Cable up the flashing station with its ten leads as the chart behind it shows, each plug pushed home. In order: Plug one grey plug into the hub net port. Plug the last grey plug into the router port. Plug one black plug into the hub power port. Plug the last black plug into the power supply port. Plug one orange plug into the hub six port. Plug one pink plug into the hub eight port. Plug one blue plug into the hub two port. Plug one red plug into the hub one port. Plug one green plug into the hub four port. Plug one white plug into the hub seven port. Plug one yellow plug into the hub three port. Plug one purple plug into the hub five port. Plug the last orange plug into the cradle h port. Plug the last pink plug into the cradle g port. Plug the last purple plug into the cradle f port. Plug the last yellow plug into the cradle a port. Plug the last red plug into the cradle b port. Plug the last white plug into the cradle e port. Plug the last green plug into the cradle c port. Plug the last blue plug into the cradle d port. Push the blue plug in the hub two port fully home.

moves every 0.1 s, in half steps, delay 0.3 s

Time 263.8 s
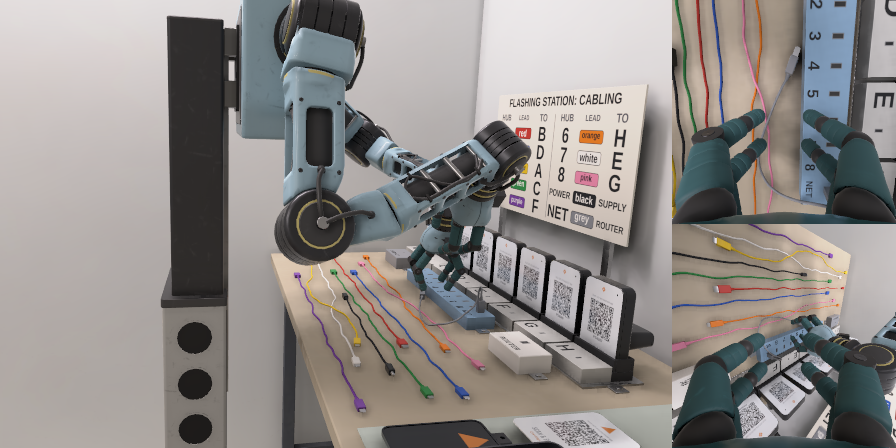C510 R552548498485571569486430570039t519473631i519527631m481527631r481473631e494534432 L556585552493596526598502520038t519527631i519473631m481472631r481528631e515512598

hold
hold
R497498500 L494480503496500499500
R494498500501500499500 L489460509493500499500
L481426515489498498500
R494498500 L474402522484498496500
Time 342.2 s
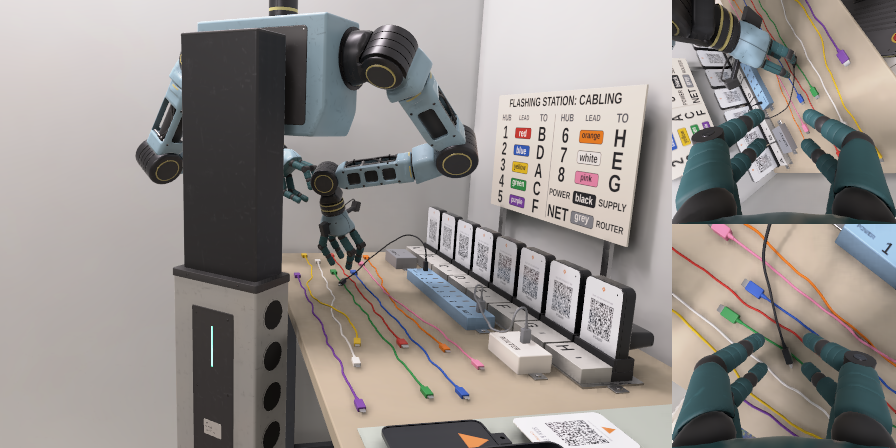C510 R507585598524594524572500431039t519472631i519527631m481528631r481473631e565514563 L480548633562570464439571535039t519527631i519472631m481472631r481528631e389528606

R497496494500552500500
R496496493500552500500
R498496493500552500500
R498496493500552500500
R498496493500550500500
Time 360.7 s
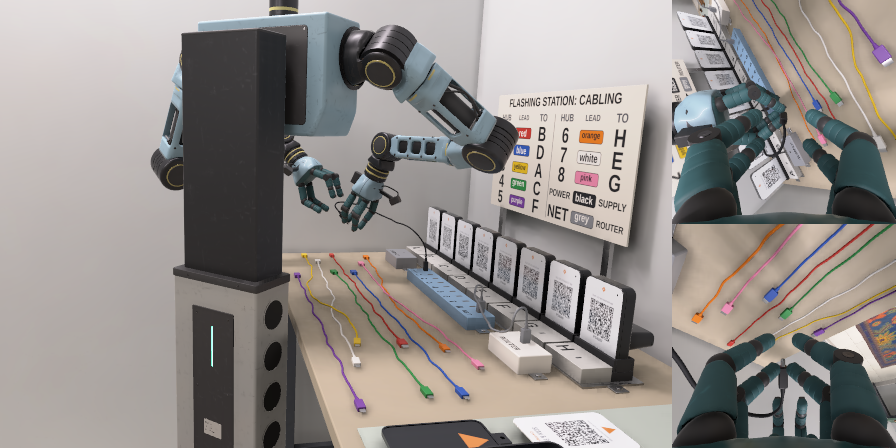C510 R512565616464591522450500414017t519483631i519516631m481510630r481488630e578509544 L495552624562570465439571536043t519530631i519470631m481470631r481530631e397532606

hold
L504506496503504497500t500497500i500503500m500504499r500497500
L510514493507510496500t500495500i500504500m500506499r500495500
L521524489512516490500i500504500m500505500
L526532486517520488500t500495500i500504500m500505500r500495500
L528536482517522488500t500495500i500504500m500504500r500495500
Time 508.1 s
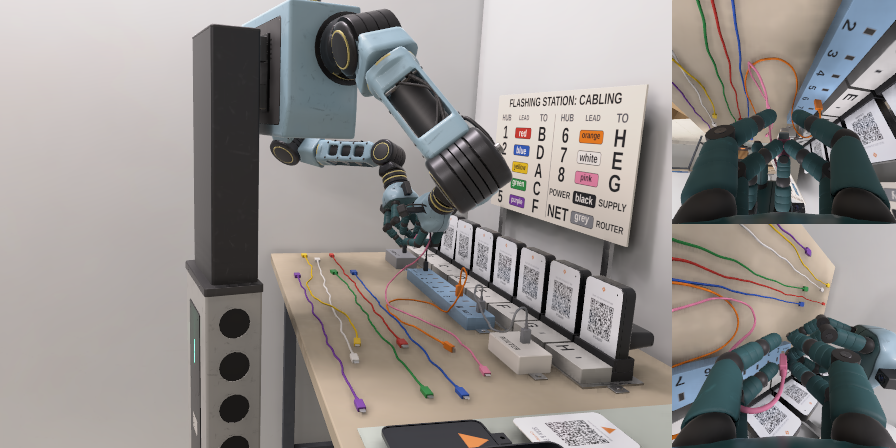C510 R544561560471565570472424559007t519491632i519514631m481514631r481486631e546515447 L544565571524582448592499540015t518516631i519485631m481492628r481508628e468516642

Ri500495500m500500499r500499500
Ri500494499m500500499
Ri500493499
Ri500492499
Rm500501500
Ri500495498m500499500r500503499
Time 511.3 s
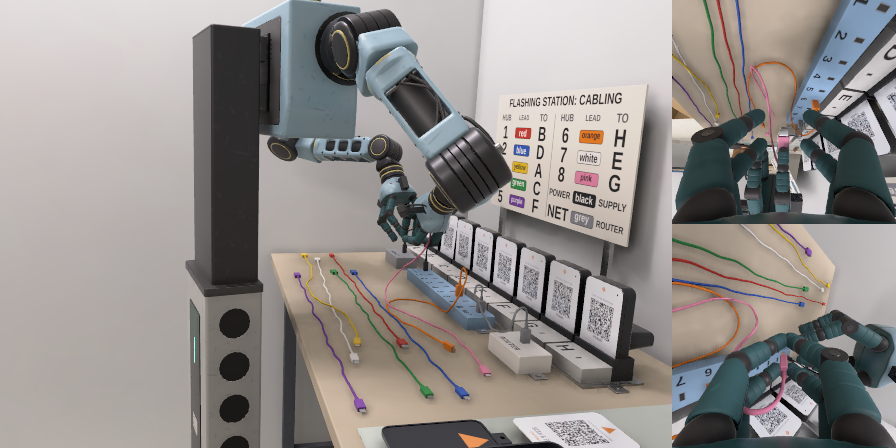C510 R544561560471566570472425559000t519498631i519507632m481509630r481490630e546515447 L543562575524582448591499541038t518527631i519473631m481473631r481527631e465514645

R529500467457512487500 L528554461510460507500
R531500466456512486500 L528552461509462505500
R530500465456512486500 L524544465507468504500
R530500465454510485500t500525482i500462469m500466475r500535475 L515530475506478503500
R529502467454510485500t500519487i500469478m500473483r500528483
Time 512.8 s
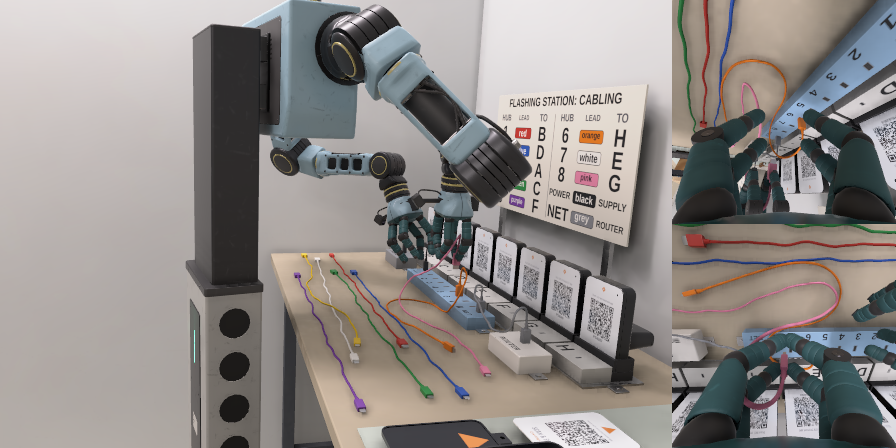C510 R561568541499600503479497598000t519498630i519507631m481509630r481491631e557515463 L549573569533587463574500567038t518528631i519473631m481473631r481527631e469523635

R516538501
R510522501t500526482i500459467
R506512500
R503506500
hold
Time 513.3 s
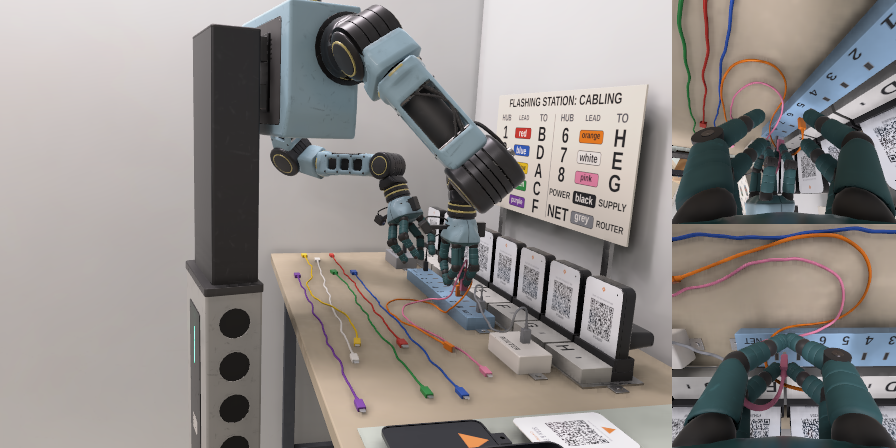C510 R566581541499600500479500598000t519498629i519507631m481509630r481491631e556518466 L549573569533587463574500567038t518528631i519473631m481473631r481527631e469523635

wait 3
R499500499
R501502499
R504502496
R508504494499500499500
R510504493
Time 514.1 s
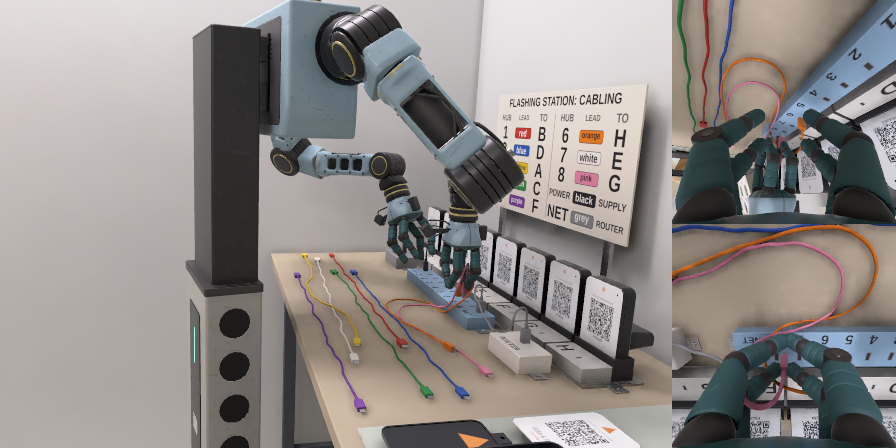C510 R567582541500600500479500598000t519498629i519507631m481509630r481491631e556518466 L549573569533587463574500567038t518528631i519473631m481473631r481527631e469523635

R511504494
R510504493497500500500
R510504493
R508506494
R507508496499500499500
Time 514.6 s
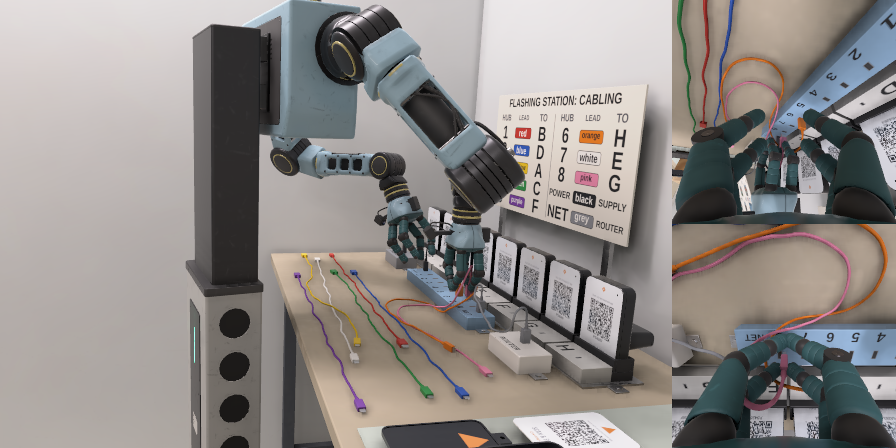C510 R569583540500600499479501598000t519498629i519507631m481509630r481491631e556518466 L549573569533587463574500567038t518528631i519473631m481473631r481527631e469523635

R504510496
R503510497
R500512497
R499514499
R499514499
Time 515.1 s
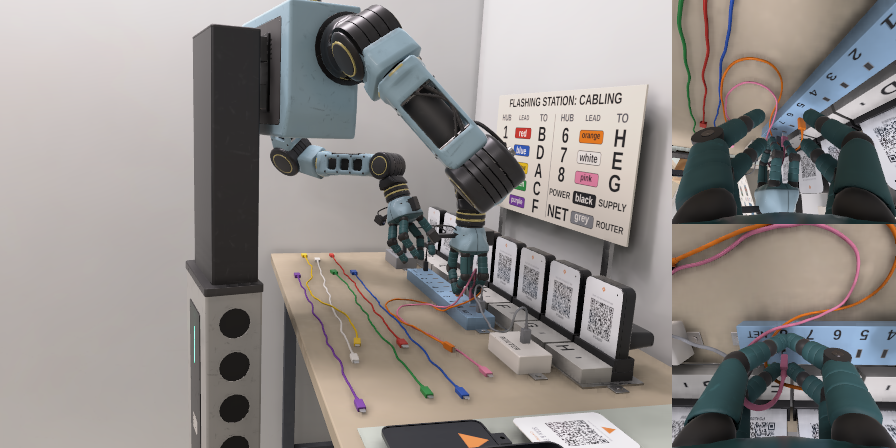C510 R570584539500600498479502598000t519498629i519507631m481509630r481491631e556518466 L549573569533587463574500567038t518528631i519473631m481473631r481527631e469523635

R497514500
R497516500
R499518499
R499520499
R499522499
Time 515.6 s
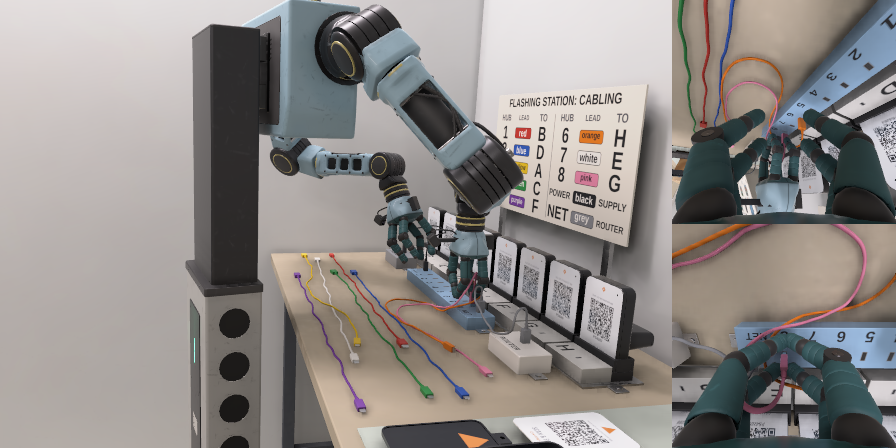C510 R571586539501600498479502598000t519498629i519507631m481509630r481491631e556518466 L549573569533587463574500567038t518528631i519473631m481473631r481527631e469523635

R499522499
R499518499
hold
hold
hold
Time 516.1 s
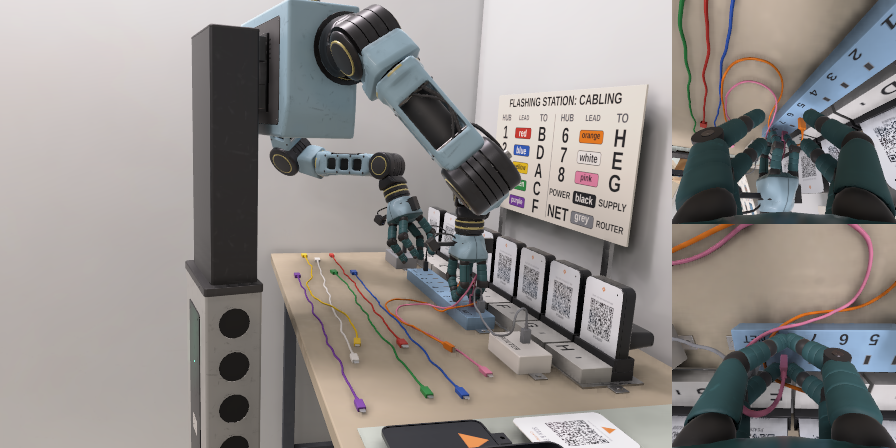C510 R570588539501600498479502598000t519498629i519507631m481509630r481491630e556519467 L548573569533587463574500567038t518528631i519473631m481473631r481527631e469523635

R499508499t500523485i500462472m500467476r500534475 L496482504
R499500499t500509494i500478487m500481489r500521488 L489462512
Rt500493500i500499497m500499499r500502498 L477442530506502503500
Rt500486502i500508500m500507502r500494501 L465436549511508505500
Rm500507501r500494501 L453450571520516511500
R497500500m500507501r500494501 L443470587527522515500
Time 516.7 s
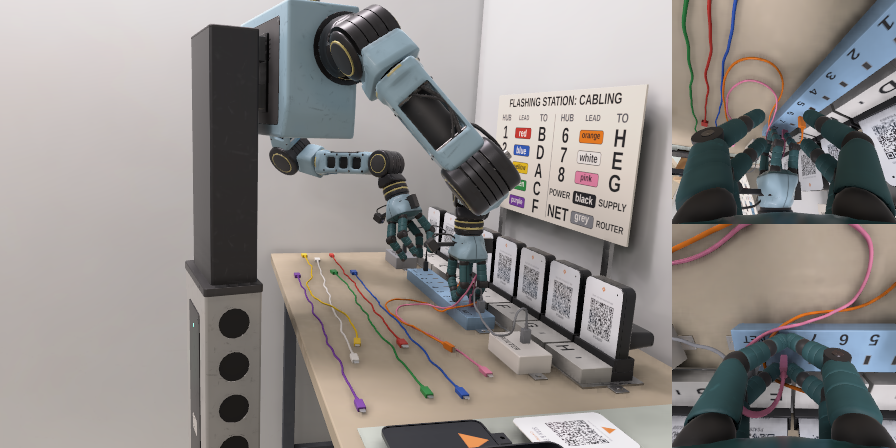C510 R570588539502600498479502598000t519498629i519508631m481509630r481490630e556519467 L548571570533587463574500567038t518528631i519473631m481473631r481527631e469522636

Rm500506501r500494501 L438488598532526519500
L437498605536528520500
Rr500495501 L434504608537530521500
R500498497 L433508610539530523500
R500494497m500500501r500495502 L430512613539530523500
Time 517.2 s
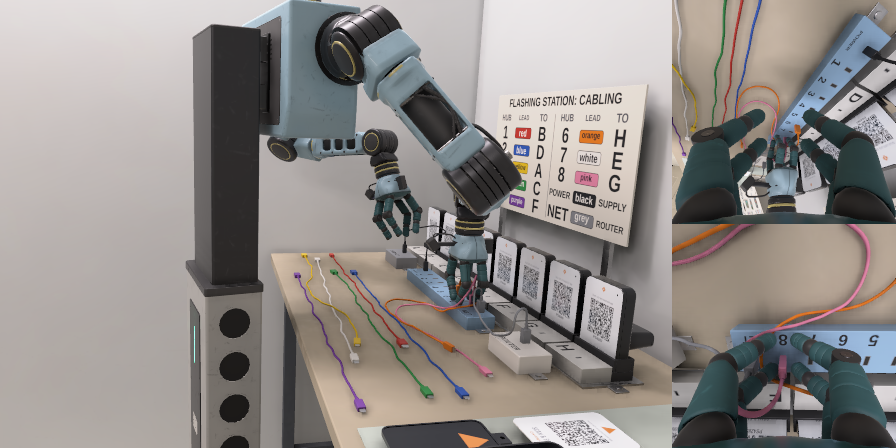C510 R570588540500600498479502598014t519485631i519515631m481516631r481486630e556519467 L539562584524593472581497559038t518528631i519473631m481473631r481527631e465513646

R500486497 L427518616537530521500
R497472497m500499500 L426526614537530521500
R497454497 L427536610536528520500
R493434496m500498499 L437556597533524517500
R487416496r500498500 L447576580527520515500
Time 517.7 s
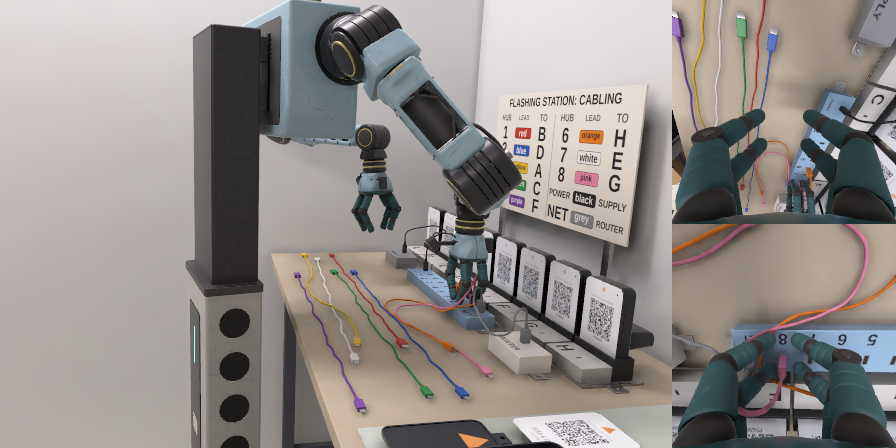C510 R570588540500600498479502598015t519484631i519515631m481518632r481484631e556519467 L526564607508599493591496541038t518528631i519473631m481473631r481527631e459501653

R481400494r500499500 L462584552520514511500
R476392494501500501500r500502499 L475578529513510507500
R476400494510498504500m500499500r500503499 L486562509
R476416494520494508500r500503499 L494544497
R480440492530492512500 L498526493
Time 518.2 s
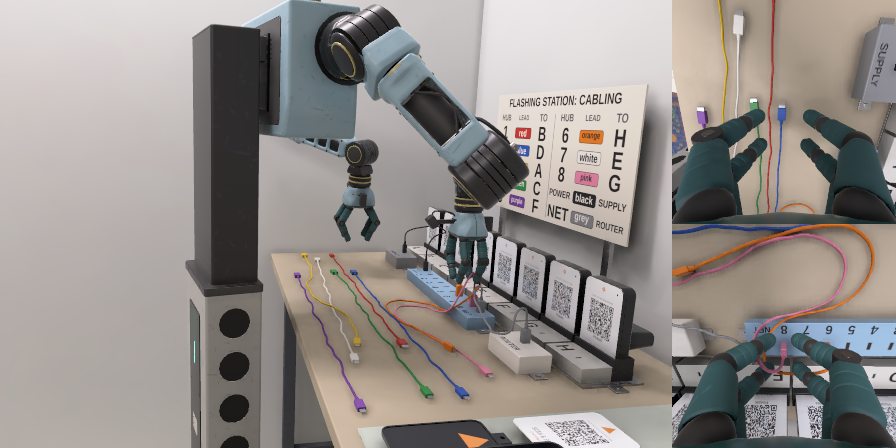C510 R569575539501600498479502598015t519484631i519515631m481516631r481481632e558516464 L514576626497599513597500525038t518528631i519473631m481473631r481527631e453497655

R481458494537490516500 L498514493503500500500
R484468493542490517500r500501500 L500506494
R486472495544488517500
R486472495546488515500
R486474495546488515500
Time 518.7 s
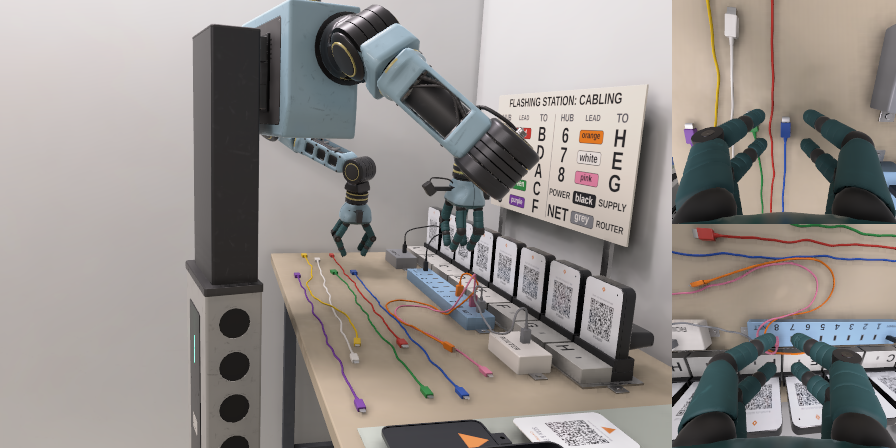C510 R565559538496599512476487596015t519484631i519515631m481516631r481484631e558511456 L513585627496599516597500523038t518528631i519473631m481473631r481527631e454501653

R486474495546488515500
R486474495546490515500
R486474495546490515500
R487476496543490516500
R489480498537490513500
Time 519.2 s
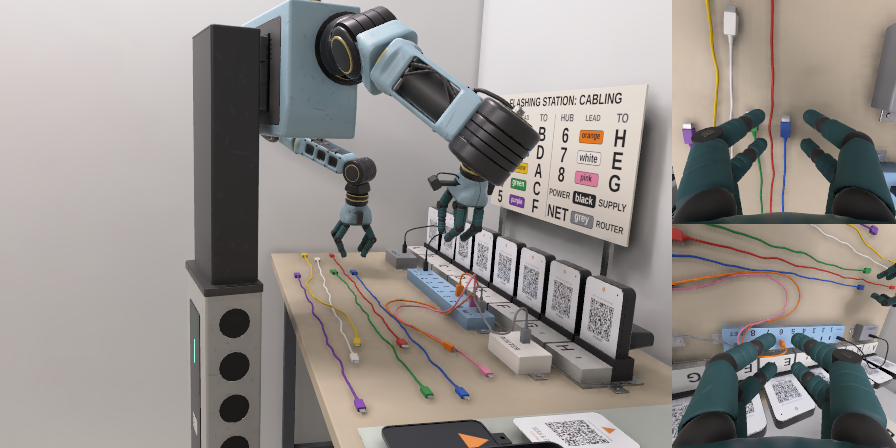C510 R561553538483590541471456585015t519484631i519515631m481515631r481484631e552504442 L513586626496598517597500523038t518528631i519473631m481473631r481527631e454501653

R493484499529494510500
R496490499
R497496497509498503500
hold
hold
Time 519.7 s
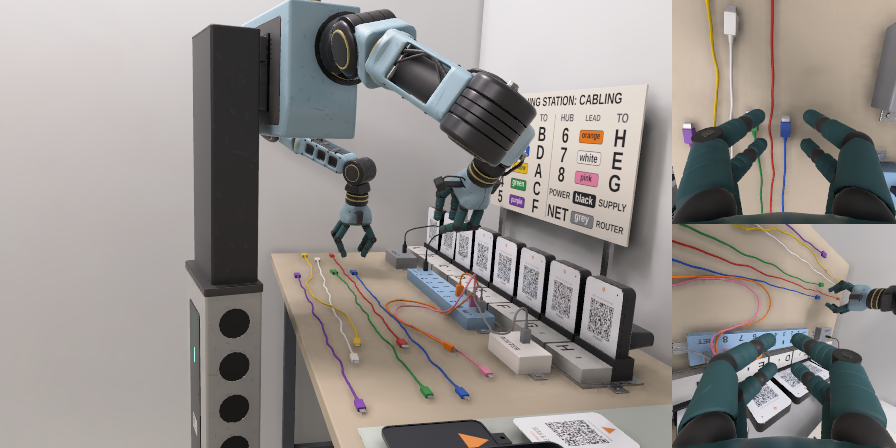C510 R559548538472573562472432568015t519484631i519515631m481515631r481484631e547497433 L513585626496598517597500523038t518528631i519473631m481473631r481527631e454501653

R497498500
hold
L497502500t500488500i500511500m500511500r500489500
L499508501t500496499i500506499m500507499r500494499
L497516506t500487496i500520494m500521493r500479493
R499500499 L499526510t500495500i500505500m500506500r500495500
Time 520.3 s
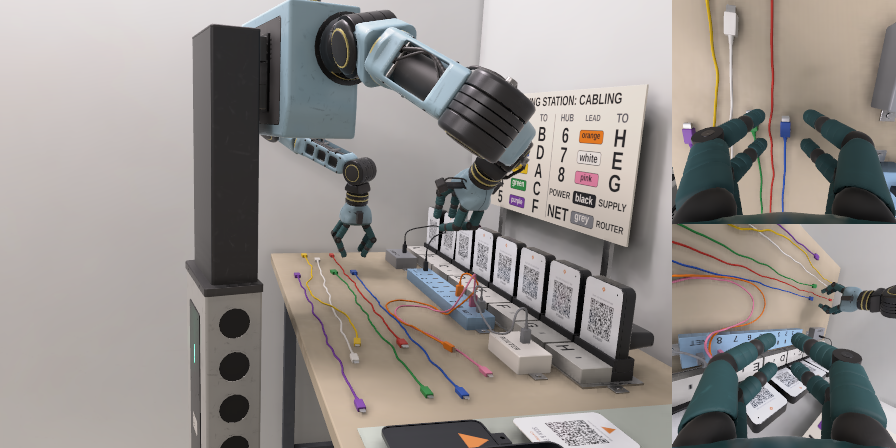C510 R559548538470571564472429565015t519484631i519515631m481515631r481484631e547497433 L513585626496598517597500523038t518528631i519473631m481473631r481527631e454501653

L500534511499502499500t500497501
L500536511t500500502i500498503r500503503
L499534507t500492497i500513496m500513495r500487496
L499528504t500499500i500500501m500501500r500500501
L499522501i500498501m500497501r500502501
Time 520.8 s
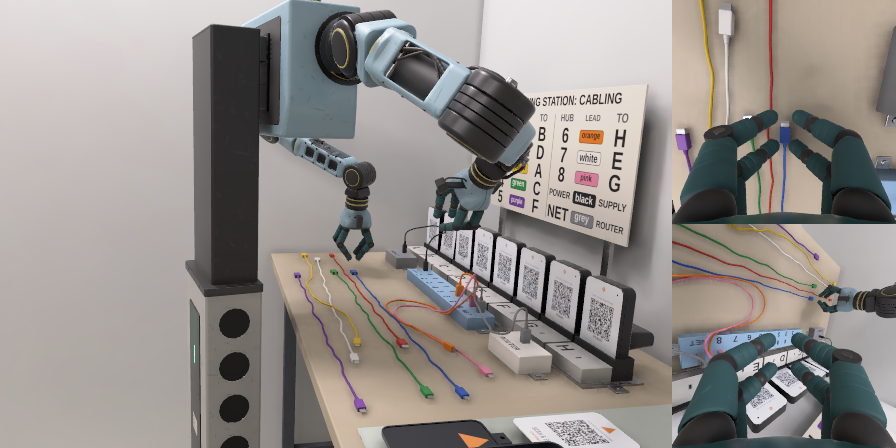C510 R559548538470571564472429565015t519484631i519515631m481515631r481484631e547497433 L513589628496598517597500522014t518516630i519485630m481486630r481514630e454502652

L500516500
L499512499
hold
hold
hold
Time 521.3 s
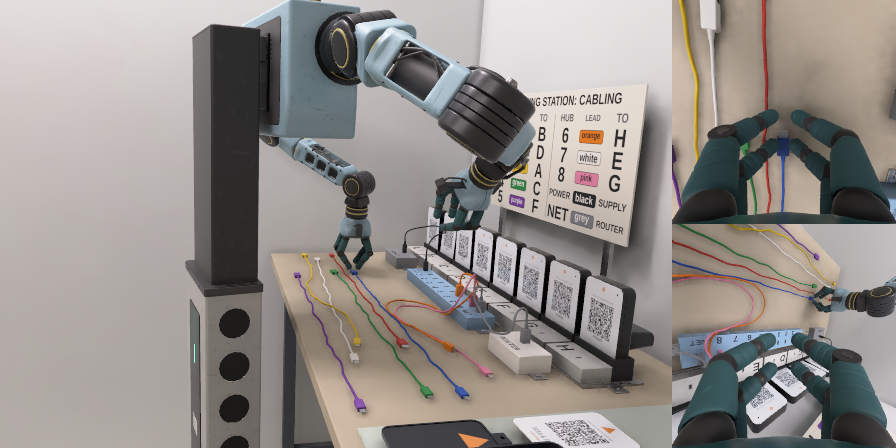C510 R559548538470571564472429565015t519484631i519515631m481515631r481484631e547497433 L513595629496599516598500522013t518515631i519486631m481486631r481514631e455505651

hold
Lm500516494r500484494
hold
Lm500515493r500485493
Lm500515492r500485492
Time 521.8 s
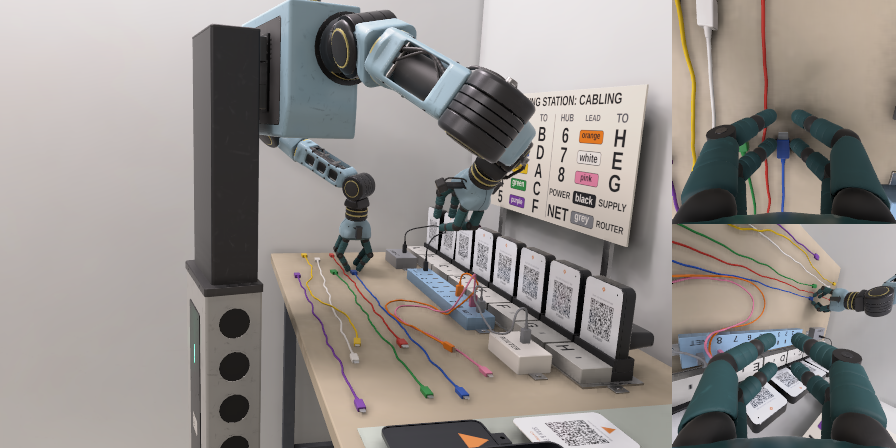C510 R559548538470571564472429565015t519484631i519515631m481515631r481484631e547497433 L513596629496599517598500522014t518515631i519485631m481485631r481515631e455505651

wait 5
Rt500489500i500512500m500512500r500489500 L497496500
Rt500486500i500515500m500515500r500486500 L497490503
Rr500487500 L496482510
L494478524
L489480544
L485484563
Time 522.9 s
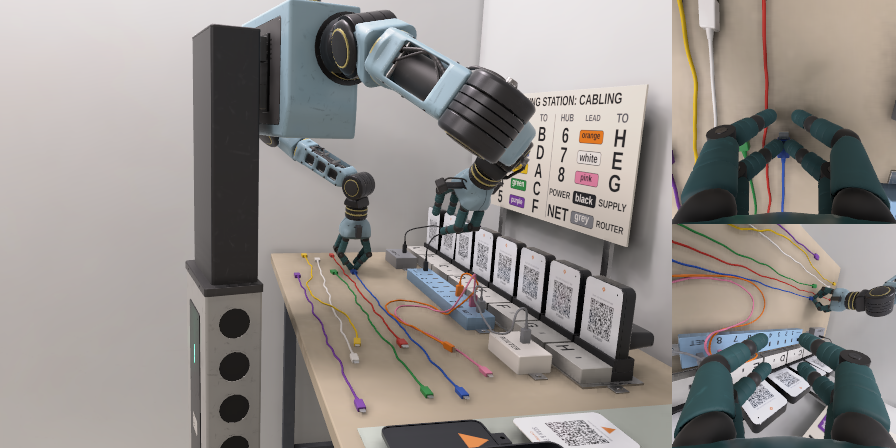C510 R559548538470571564472429565036t519474632i519525631m481525631r481475631e547497433 L513595629496599516598500522014t518515631i519485631m481492629r481508629e455505651

L481488576
L480488580
L483482571
L489470553499498499500
L501448520496498499500
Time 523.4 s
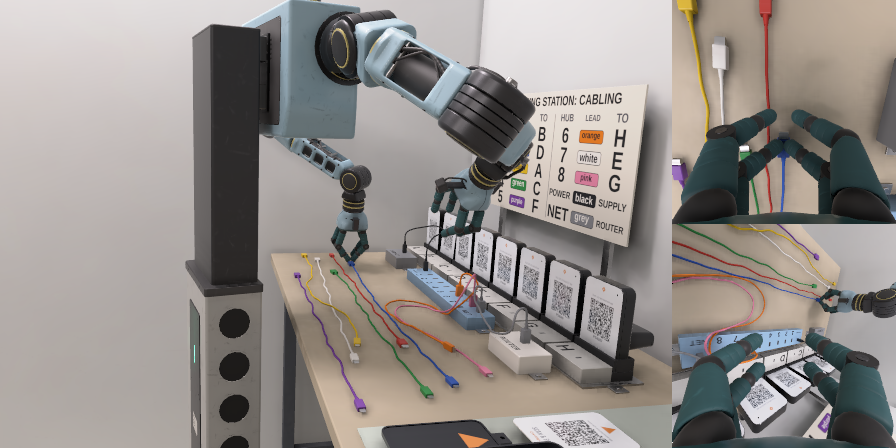C510 R559548538470571564472429565044t519470631i519530631m481530631r481470631e547497433 L511592639496599516598500522014t518515631i519485631m481492629r481508629e452499654

L511428485491498497500
L523412455490498496500
L529408437486496495500
L537418420481496494500
L544436404476494494500
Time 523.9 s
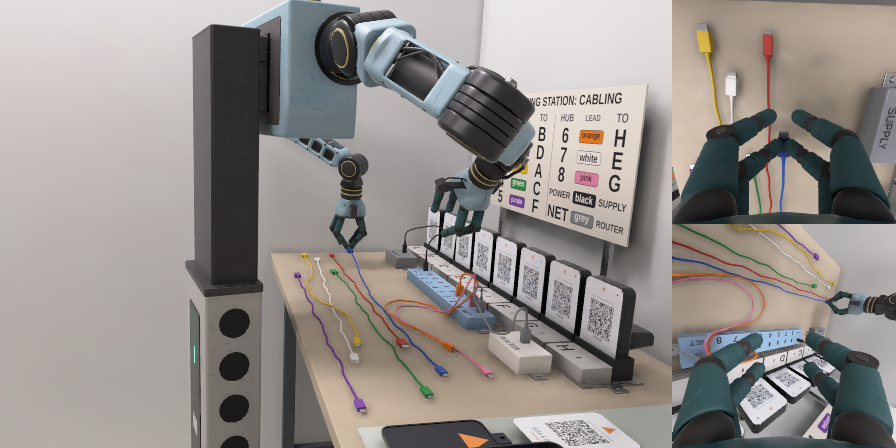C510 R559548538470571564472429565044t519470631i519530631m481530631r481470631e547497433 L510583646497599514597499523014t518515631i519485631m481492629r481508629e448491656

L550458388470492491500
L557474378464490488500
L559484372461490489500
L559488369460490487500
L561490368461490486500
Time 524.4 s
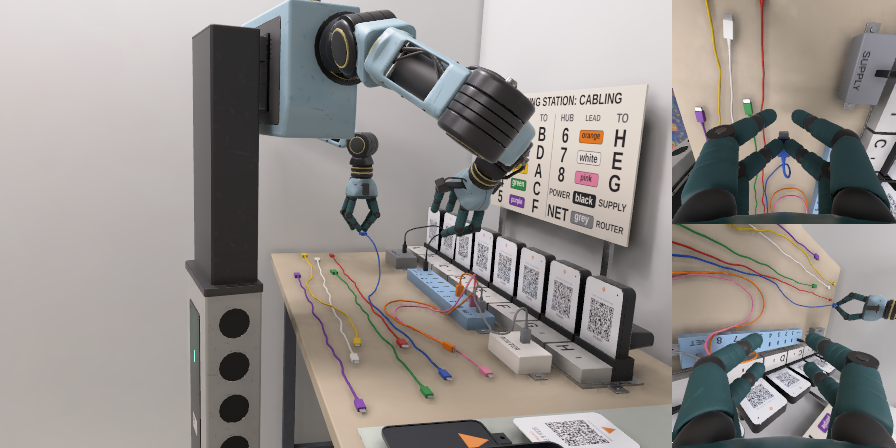C510 R559548538470571564472429565044t519470631i519530631m481530631r481470631e547497433 L519569628502600499596498527014t518515631i519485631m481492629r481508629e450489657

R496500502 L559490366461490486500
R488500513 L561490368461490486500
R477502528 L561490368461490486500
R465504549e510538531 L559490369461490486500
R455508565501500499500 L558492374461490486500
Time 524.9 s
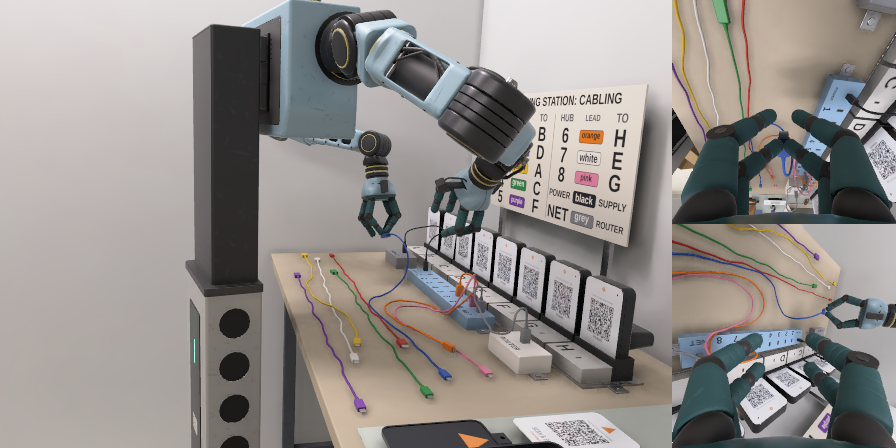C510 R559548538470571564472429565044t519470631i519530631m481530631r481470631e547497433 L531567601511596474594498534014t518515631i519485631m481492629r481508629e458500653

R461512565 L547492394467492488500
R472516556 L536494418474494490500
R486516539 L520496450
R494514527
hold
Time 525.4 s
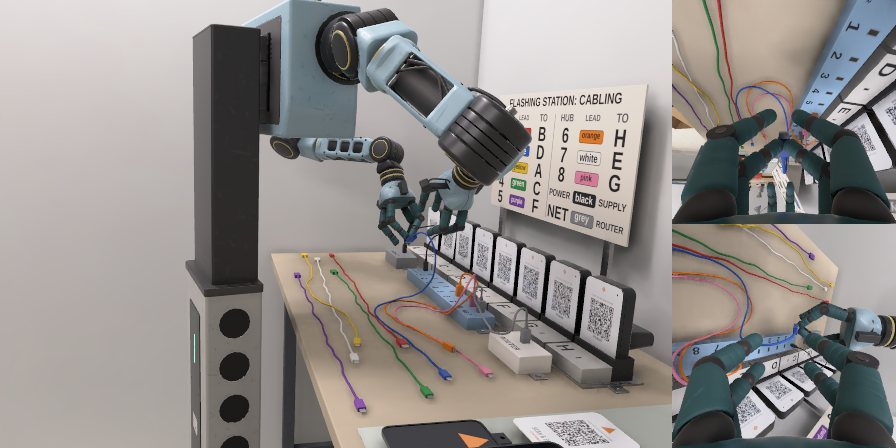C510 R552549549471571564471429565044t519470631i519530631m481530631r481470631e548504439 L543565576521585452592500540014t518515631i519485631m481492629r481508629e467512646

hold
L499498499499500499500
hold
hold
L499500499
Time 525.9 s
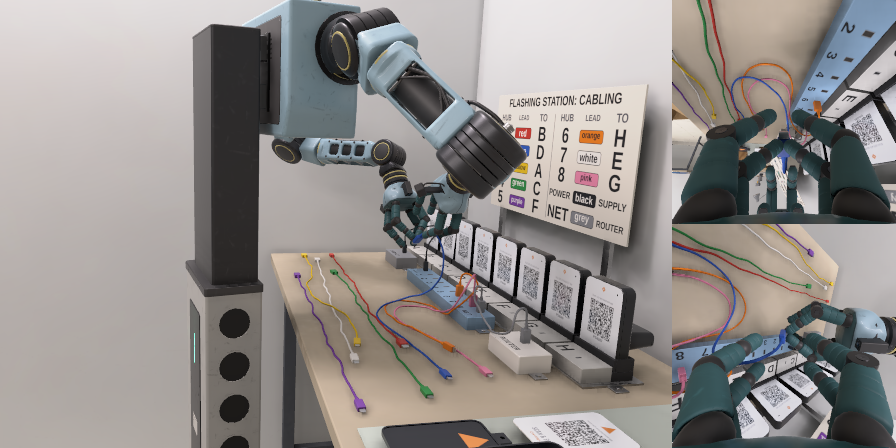C510 R551552553471570565471429564044t519470631i519530631m481530631r481470631e549509444 L545565571523582448591500541014t518515631i519485631m481492629r481508629e469515643

hold
hold
hold
hold
hold
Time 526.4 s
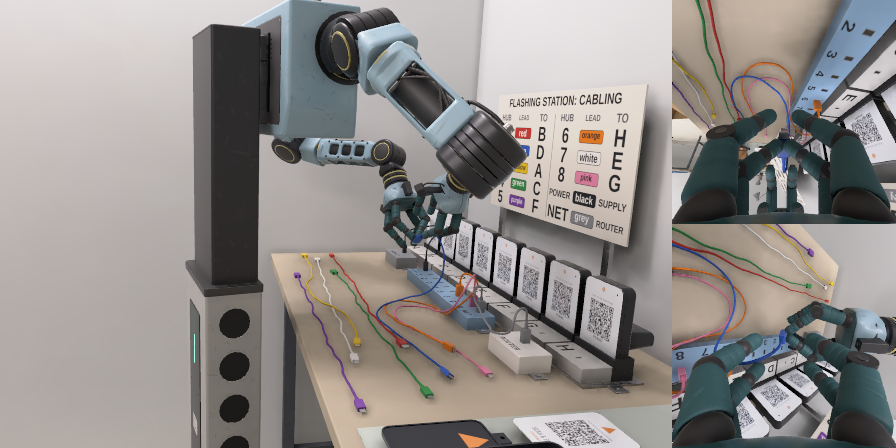C510 R551552553471570565471429564044t519470631i519530631m481530631r481470631e549509444 L545565571524582448591500541014t518515631i519485631m481492629r481508629e469515643

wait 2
R496506504t500503500i500498500m500497500r500503500
R490514510504502501500t500506500i500495500m500495500r500505500
R485528519506502503500m500495500r500505500
R481538526509502505500t500506500i500495500m500495500r500506500
R478540529509502505500t500506500i500495500m500495500r500506500
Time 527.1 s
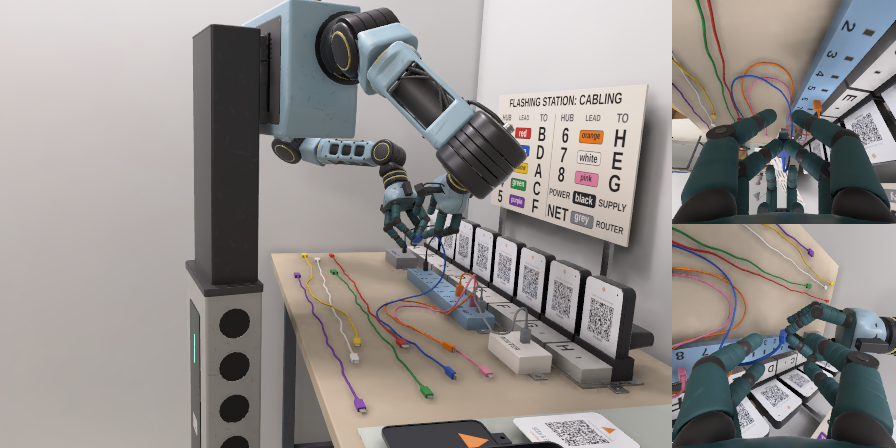C510 R551552553471570565471429564043t519471631i519530631m481530631r481470631e549510444 L545565571524582448591500541014t518515631i519485631m481492629r481508629e469515643

R477536525509502505500t500506500i500495500m500495500r500506500
R475528518t500506500i500495500m500495500r500506500
R475520509t500506500i500495500m500495500r500506500
R477512504t500506500i500495500m500495500r500506500
R482506502t500506500i500495500m500495500r500506500
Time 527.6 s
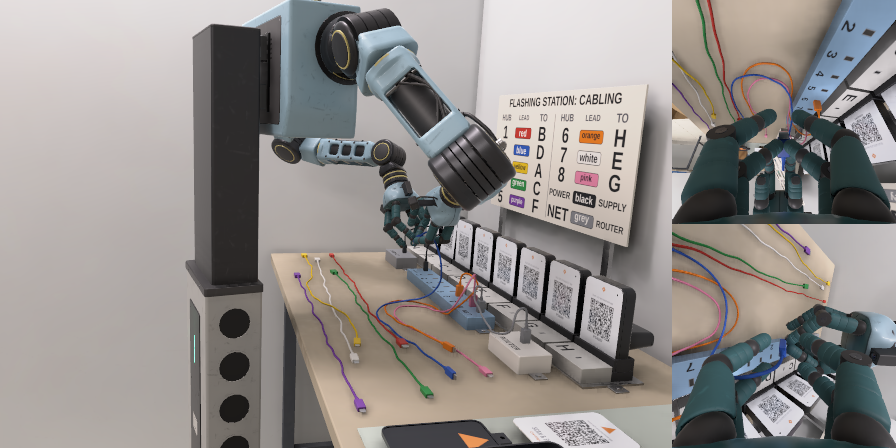C510 R548558558469566568474425561027t519480631i519523631m481523631r481478631e546514447 L545565571524582448591500541014t518515631i519485631m481492629r481508629e469515643

Rt500506500i500495500m500495500r500506500
Rt500506500i500495500m500495500r500506500
R496500499t500506500i500495500m500495500r500506500
Rt500506500i500495500m500495500r500501500
Rt500506500i500495500m500495500
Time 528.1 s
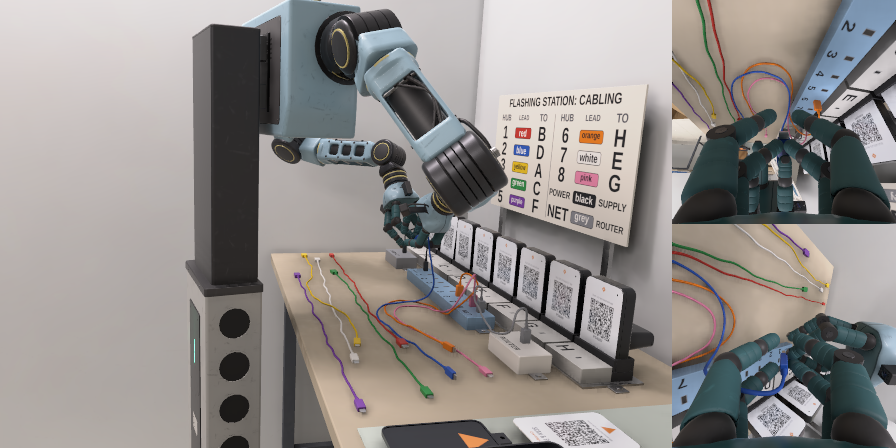C510 R545561560469565569475424560011t519489631i519516631m481516631r481487631e545516447 L545565571524582448591500541014t518515631i519485631m481492629r481508629e469515643

Rt500505500i500495500m500499500r500500499
Ri500495500
Rt500503499i500494499
Ri500493499
Ri500492499
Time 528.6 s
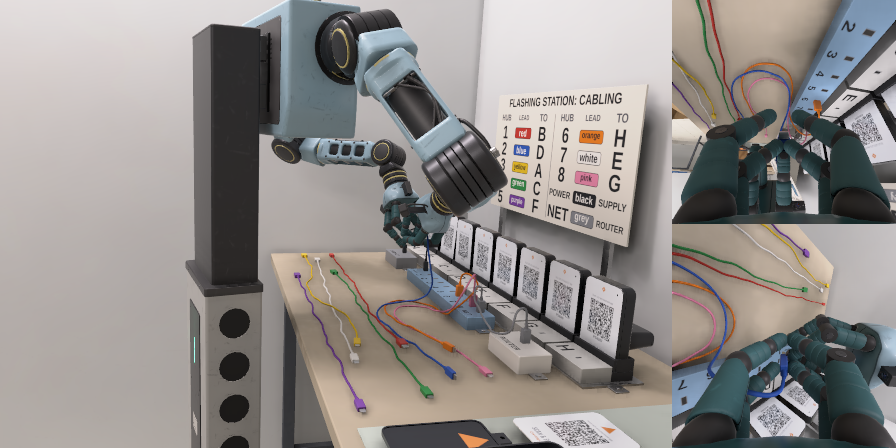C510 R544561560469565569475424560000t519497632i519511632m481511632r481488632e545516447 L545565571524582448591500541014t518515631i519485631m481492629r481508629e469515643

Ri500492499
Rm500498499
Rt500511494i500485492m500487494r500512495
Rt500520488i500471482m500473486r500526486
Rt500529480i500460468m500463473r500537474
Rt500530479i500458465m500461471r500539471
Rt500529479r500538471
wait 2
